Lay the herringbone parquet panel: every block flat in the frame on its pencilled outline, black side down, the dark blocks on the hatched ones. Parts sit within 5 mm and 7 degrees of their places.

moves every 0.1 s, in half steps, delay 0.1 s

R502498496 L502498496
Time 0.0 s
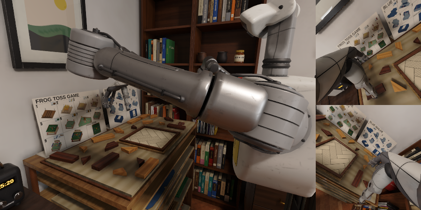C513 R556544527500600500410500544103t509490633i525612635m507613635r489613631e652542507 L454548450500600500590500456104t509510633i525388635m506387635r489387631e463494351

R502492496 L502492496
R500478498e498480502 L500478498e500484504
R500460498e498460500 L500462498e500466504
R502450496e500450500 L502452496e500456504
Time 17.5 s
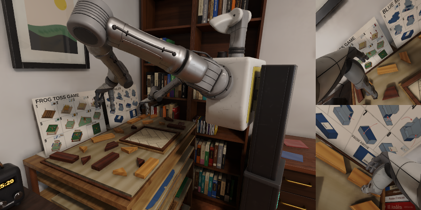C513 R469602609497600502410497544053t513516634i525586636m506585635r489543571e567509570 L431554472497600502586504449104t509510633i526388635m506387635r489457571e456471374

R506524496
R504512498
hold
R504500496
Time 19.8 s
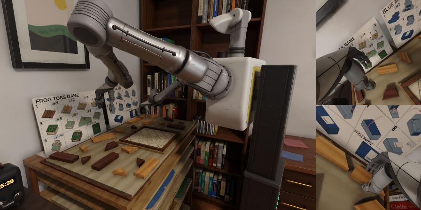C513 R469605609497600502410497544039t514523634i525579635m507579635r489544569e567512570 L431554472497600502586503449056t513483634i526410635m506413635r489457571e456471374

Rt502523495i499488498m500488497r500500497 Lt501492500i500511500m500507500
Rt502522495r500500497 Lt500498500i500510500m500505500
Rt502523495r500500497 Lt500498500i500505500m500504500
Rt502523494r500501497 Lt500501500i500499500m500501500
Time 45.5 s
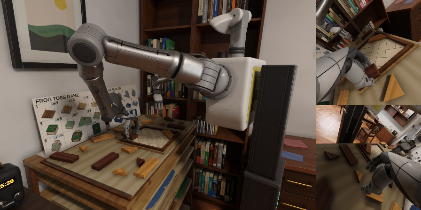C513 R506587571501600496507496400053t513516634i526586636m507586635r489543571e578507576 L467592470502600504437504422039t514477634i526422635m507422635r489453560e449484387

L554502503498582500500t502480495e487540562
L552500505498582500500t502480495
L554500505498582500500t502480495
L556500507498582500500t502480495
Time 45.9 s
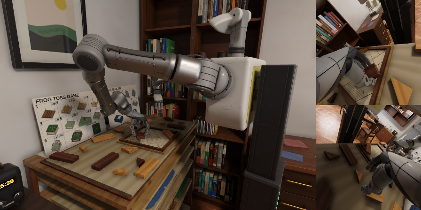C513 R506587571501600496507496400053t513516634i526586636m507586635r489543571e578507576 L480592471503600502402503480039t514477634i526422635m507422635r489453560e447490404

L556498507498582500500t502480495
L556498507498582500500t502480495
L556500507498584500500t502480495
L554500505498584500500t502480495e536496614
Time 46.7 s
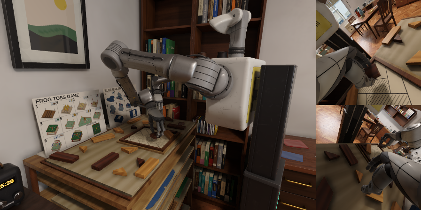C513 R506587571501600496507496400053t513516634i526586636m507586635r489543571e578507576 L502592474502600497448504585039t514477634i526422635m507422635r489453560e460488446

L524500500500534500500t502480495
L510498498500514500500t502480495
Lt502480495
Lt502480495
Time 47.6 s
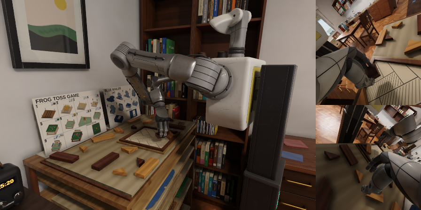C513 R506587571501600496507496400053t513516634i526586636m507586635r489543571e578507576 L507593474501600497468504595039t514477634i526422635m507422635r489453560e463487451

Lt502480495
Lt502480495
Lt502480495
L500500498t502480495
L500512496t502480495
L500526496t502480495
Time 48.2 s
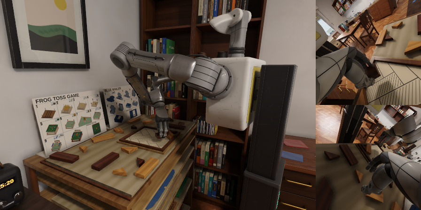C513 R506587571501600496507496400053t513516634i526586636m507586635r489543571e578507576 L506593474502600497467504594039t514477634i526422635m507422635r489453560e463488451

L500532496t502480495
L500532496t502480495
L502522496t502480495
L504510496t502480495
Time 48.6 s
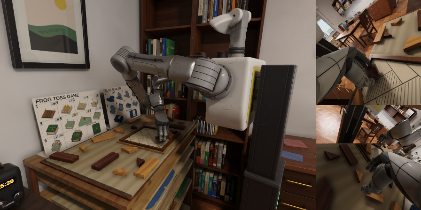C513 R506587571501600496507496400053t513516634i526586636m507586635r489543571e578507576 L506600473502600497467504594039t514477634i526422635m507422635r489453560e463494453

L508504496t502480495
L510502494t502480495
L508502494t502480495
L506502496t502480495
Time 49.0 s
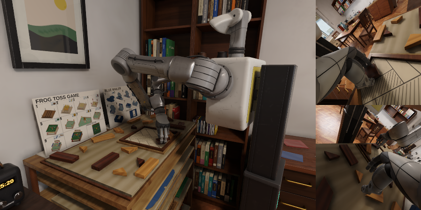C513 R506587571501600496507496400053t513516634i526586636m507586635r489543571e579507576 L507601473501600497467504594039t514477634i526422635m507422635r489453560e463494453

Lt502480495
Lt502480495
Lt502480495
Lt502480495
Lt502480495
Lt502480495
Lt501485497i499507499m499508498
Lt500495499i500503499m500503499
Lt500501500i500499500m500499500
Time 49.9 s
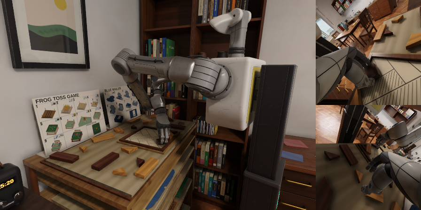C513 R506587571501600496507496400053t513516634i526586636m507586635r489543571e578507576 L508602473502600497467504594040t514477634i526422635m507421635r489453560e463495454

hold
Li500499500m500499500
Lt500501500i500499500m500499500
Lt500502500i500497500m500497500
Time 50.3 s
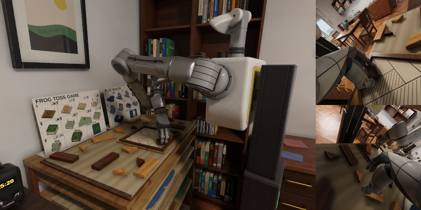C513 R506587571501600496507496400053t513516634i526586636m507586635r489543571e578507576 L508602473502600497467504594044t514479634i526420635m507419635r489453560e463495454

Lt499506500i500495500m500495500r500502503
Lt499505500r500503507
Lt500503500r500503507
L500498496r500501506
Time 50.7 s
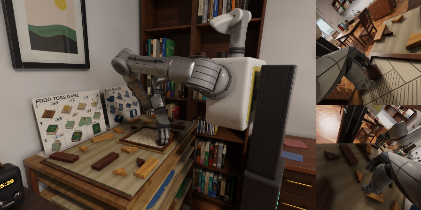C513 R506587571501600496507496400053t513516634i526586636m507586635r489543571e578507576 L508602473502600497467504594053t513484634i526415635m507415635r489456566e463494454

L502488496r500500505
L502476496e502480498
L500466498r500500502
L496462498500498500500
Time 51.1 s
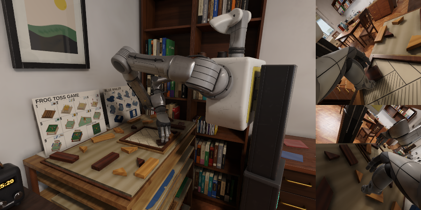C513 R506587571501600496507496400053t513516634i526586636m507586635r489543571e578507576 L508597472501600497467503594054t513484634i526415635m507415635r489456571e463490453

L474464494500486500500
L444472489500470500500
L410484483500452500500
L384496480500438500500
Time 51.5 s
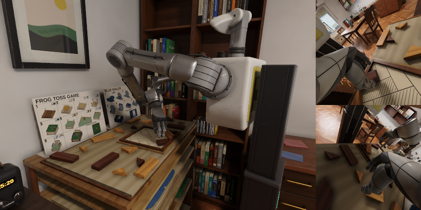C513 R506587571500600496507496400053t513516634i526586636m507586635r489543571e578507576 L497591471502600497448503585054t513484634i526415635m507414635r489456571e457487440

R500498496 L374500480500432500500
L374500480500430500500
L374498480500430500500e471530404
L376498480500432502500e477538412
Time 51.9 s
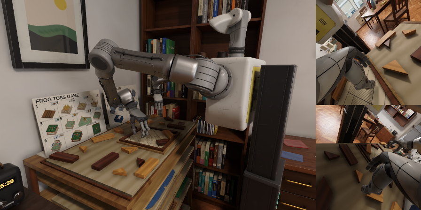C513 R506587571501600496507496400053t513516634i526586636m507586635r489543571e579507576 L469591467504600498412505548054t513484634i526415635m507414635r489456571e448491417

L376500480500432502500e485534428
L374500482500430502500
L374498484500430502500
L376498484502432502500
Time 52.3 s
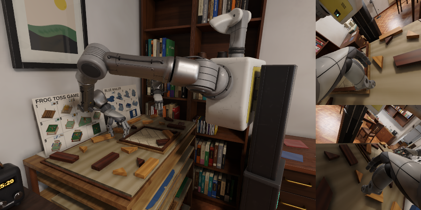C513 R506587571501600496507496400053t513516634i526586636m507586635r489543571e579507576 L441591464505600499400505497054t513484634i526415635m507414635r489456571e446497403

L378500482502432504500
L378500482500432504500
L378498486500432502500
L382496488500434502500
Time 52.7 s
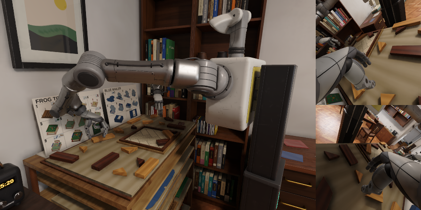C513 R506587571501600497507496400053t513516634i526586636m507586635r489543571e579507576 L417592460504600501411504454054t513484634i526415635m507414635r489456571e445503398

L404496489500446504500
L434498493500460504500
L468498498500478504500
hold
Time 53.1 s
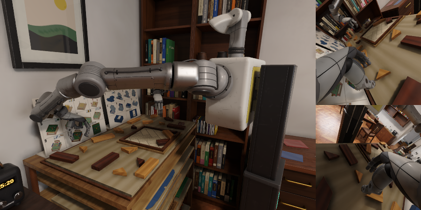C513 R506587571501600496507496400053t513516634i526586636m507586635r489543571e579507576 L397591457503600502434504425054t513484634i526415635m507414635r489456571e445512398

hold
hold
hold
hold
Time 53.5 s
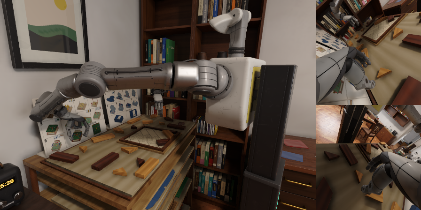C513 R506587571501600496507496400053t513516634i526586636m507586635r489543571e579507576 L397591458502600502434503425054t513484634i526415635m507414635r489456571e445512398

L506496502
L508496504
hold
hold
hold
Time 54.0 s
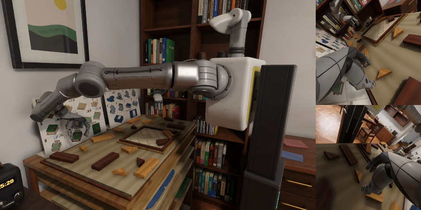C513 R506587571501600496507496400053t513516634i526586636m507586635r489543571e579507576 L398591458502600502434503425054t513484634i526415635m507414635r489456571e445512398

L520512488500504500500t500497500i500502500m500502500
L536528476500508500500t501495500i500505500m500505500e498498486
L534534474500508500500
L526532482500506500500t501496500i500505500m500505500
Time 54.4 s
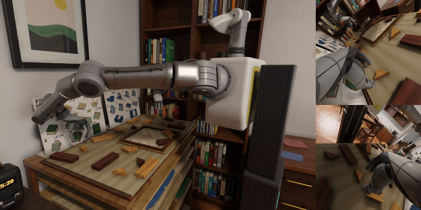C513 R506587571501600496507496400053t513516634i526586636m507586635r489543571e579507576 L402596455502600502432503427047t513481634i526418635m507418635r489456571e445510394

L514534492t501496500i500504500m500505500
L506532498
L504526500t500501500i499500500m500501500
L504516500t500495499i499503499m500502499
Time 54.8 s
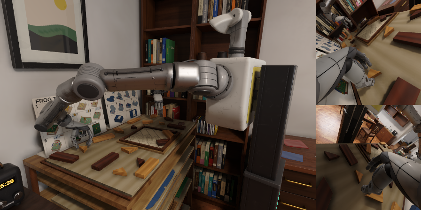C513 R506587571501600496507496400053t513516634i526586636m507586635r489543571e578507576 L404602453502600502430503428038t514477634i526423635m507423635r489456571e445514394

L506508500t500500501i500501500m500501500
L504500500t500498500
Lt500492499i500503500m500504499r500500498
Lt500499500i500500501m500499500r500500501
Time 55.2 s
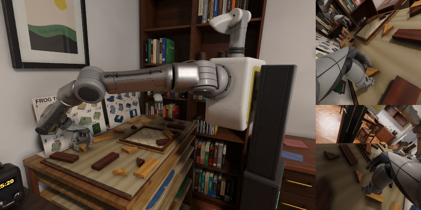C513 R506587571501600496507496400053t513516634i526586636m507586635r489543571e579507576 L404605453502600502430503428036t514476634i526424635m507424635r489456571e445516394

Li500499500r500500501
hold
L504496498i500499500
L502496498
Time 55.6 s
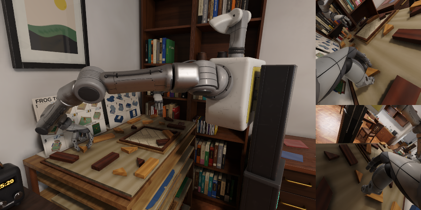C513 R506587571501600496507496400053t513516634i526586636m507586635r489543571e578507576 L404605453502600502430503428035t514475634i525424635m507423635r489456572e445516394

L502496498
hold
hold
Lt501496500i500504500m500503500
Lt501495500i500506500m500504500
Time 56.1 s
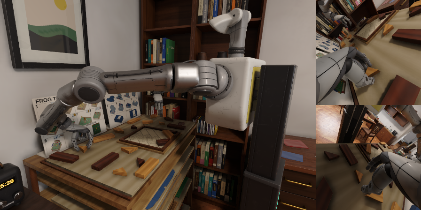C513 R506587571501600496507496400053t513516634i526586636m507586635r489543571e579507576 L403605453502600502430503428035t514475634i525423636m507423635r489456572e445516394

Lt501495500m500504500
Lt501496500i500506500m500505500
Lt501496500i500506500m500504500
Li500506500m500505500
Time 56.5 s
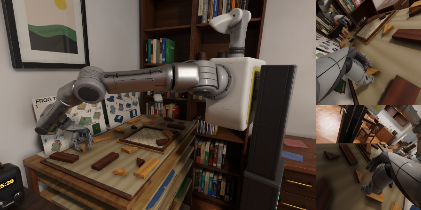C513 R506587571501600496507496400053t513516634i526586636m507586635r489543571e579507576 L403605453502600502430503428024t515469634i526430636m507428635r489456572e445516394

Lt500499500i500502500m500501500
Lt500494498i499503499m500502499r500500498
Lt501488497i499505498m500504498r500500497
Lt501487496m500505498r500500497
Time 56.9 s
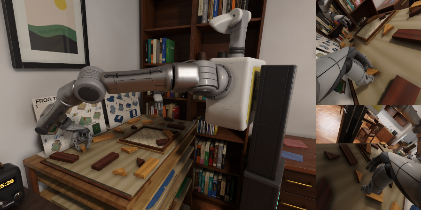C513 R506587571501600496507496400053t513516634i526586636m507586635r489543571e579507576 L403605453502600502430503428021t515469634i526432636m507430635r489456570e445516394

L504490500t501487497i499507498m500506498r500500497
L504478500t501487497r500500497
L504466500t501488497r500500497
L506458500t501488497r500500497
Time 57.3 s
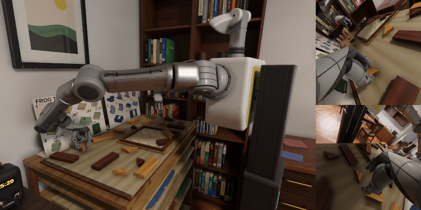C513 R506587571501600496507496400053t513516634i526586636m507586635r489543571e578507576 L403601453502600502430503428020t516467634i526433636m507430635r489456566e445513393

L516454506500494500500t501488497r500499497
L536454520500480500500t501488497r500499497
L565466537500460500500t501488497r500499497
L593482553500444500500t501487497
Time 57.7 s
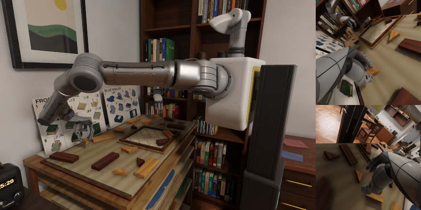C513 R506587571501600496507496400053t513516634i526586636m507586635r489543571e578507576 L410593458501600502442503418020t516467634i526433636m507431635r489455562e446502385

L611492563502434500500t501487497r500499498e513452454
L617496566502430500500t501487496e512456472
L617498564502428500500t501488496r500499499e506458504
L617498566504426500500t501488496
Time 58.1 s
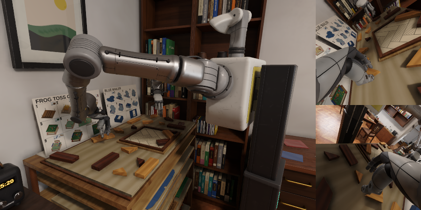C513 R506587571501600496507496400053t513516634i526586636m507586635r489543571e578508576 L434592471500600502490502401020t516467634i526433636m507431635r489454560e449491379

L617498564504426500500t501488497
L619496562502424500500t501488497e493474594
L619498558500422500500t501488497e487518600
L619502550498420500500t501488497e488552618
